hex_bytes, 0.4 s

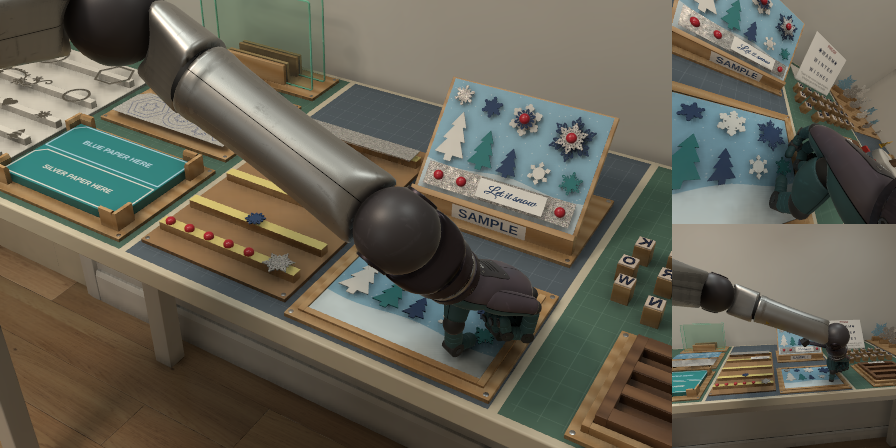R 150 647 688, 5 100 2, 89 -6 46, 15, tips 17 26 106, 17 68 108, 6 43 72, -10 40 64, -22 40 57. Base. Camera 644, -1 58 81, 100 2 0

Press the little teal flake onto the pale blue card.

80478774F8DB812801D368008008008008008008007FE80C8018018147FD7FF813800800800
